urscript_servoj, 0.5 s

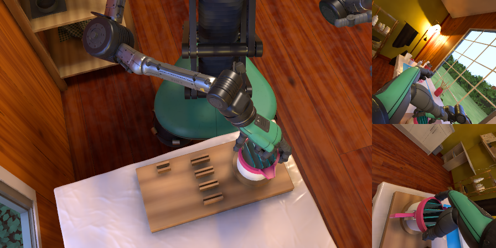R joints 67 19 -61 91 58 -67 -21, 545 60 869, 23 -8 -97, 24 97 -2, 90, tips 13 -4 125, 24 102 125, 6 101 125, -10 42 56, -22 41 51. L joints 11 21 31 142 74 -66 59, 439 217 1142, 35 -93 -13, -93 -33 -17, 96, tips 15 12 123, 21 -106 124, 4 -106 125, -13 -107 122, -28 -104 102. Torso joints 215. Camera 880 -89 1716, -44 -3 -90, 0 100 -3
servoj([1.1761, 0.3372, -1.0722, 1.5817, 1.0137, -1.1672, -0.3702]) # right
rq_move(15) # right
set_thumb([0.013, -0.004, 0.125]) # right
set_index([0.024, 0.102, 0.125]) # right
set_middle([0.006, 0.101, 0.125]) # right
set_ring([-0.010, 0.042, 0.056]) # right
set_little([-0.022, 0.041, 0.051]) # right
servoj([0.1950, 0.3671, 0.5465, 2.4714, 1.2898, -1.1532, 1.0340]) # left
rq_move(0) # left
set_thumb([0.015, 0.012, 0.123]) # left
set_index([0.021, -0.106, 0.124]) # left
set_middle([0.004, -0.106, 0.125]) # left
set_ring([-0.013, -0.107, 0.122]) # left
set_little([-0.028, -0.104, 0.102]) # left
set_torso([0.215])

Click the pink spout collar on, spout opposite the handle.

servoj([1.1821, 0.3351, -1.0705, 1.5806, 1.0165, -1.1753, -0.3693]) # right
rq_move(4) # right
set_thumb([0.013, -0.006, 0.125]) # right
set_index([0.024, 0.103, 0.125]) # right
set_middle([0.006, 0.104, 0.125]) # right
set_little([-0.021, 0.041, 0.051]) # right
